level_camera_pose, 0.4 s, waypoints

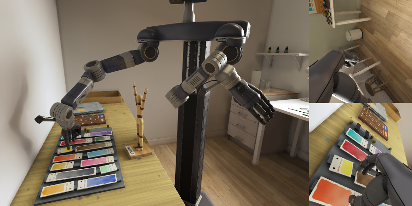R -415 452 842, 0 100 3, -20 -3 98, 56, tips 15 11 124, 24 82 125, 6 83 125, -10 40 66, -21 39 59. L 371 218 670, 62 65 44, -34 -28 90, 96, tips 15 12 123, 21 -106 124, 4 -106 125, -13 -107 122, -28 -104 102. Base. Camera 533, 0 27 96, 100 -1 0
R396613460500600503480497598056t500500500i500500500m500500500r500500500l500500500 L593555417562565544466472590096t500500500i500500500m500500500r500500500l500500500 B500500500

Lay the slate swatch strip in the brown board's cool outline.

R397613458500600503480497598056r500500499 L594556415561565544466471590096 B554569531
